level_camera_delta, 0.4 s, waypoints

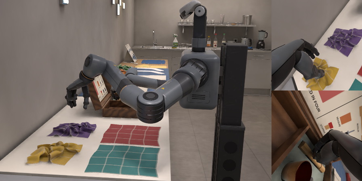R -123 513 2108, 2 89 45, -100 -1 8, 0, tips 18 40 121, 24 51 122, 6 52 123, -14 43 56. L -248 364 1355, 1 100 1, 88 -1 -48, 49, tips 17 -14 124, 27 -80 125, 6 -80 124, -13 -40 66. Base. Camera 1415, 0 21 98, 100 -1 0

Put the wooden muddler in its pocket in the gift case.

R500502500501499500501t499499502i500505502m500499501r500497511 L500500500500500500501t500500500i500500500m500500500r500500500 B500500500
